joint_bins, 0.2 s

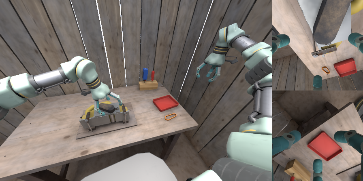R joints 128 65 -115 47 -135 136 3, 438 -653 282, 1 2 -100, -28 96 2, 63, tips 0 -40 146, 34 20 146, -34 20 146. L joints 98 17 -87 91 -106 95 50, 501 -31 192, -1 -29 -96, 100 8 -3, 105, tips 0 64 147, 51 -30 147, -52 -30 147. Torso joints 331. Base. Head -21 36. Camera 108 -35 561, 75 -29 -59, -36 -93 0

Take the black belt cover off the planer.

128 128 128 128 128 128 128 113 128 128 128 128 128 128 128 128 128 139 107 105 103 126 144 86 158 128 124 128 123 131 128 133 131 128 128 128 128 128 128 128
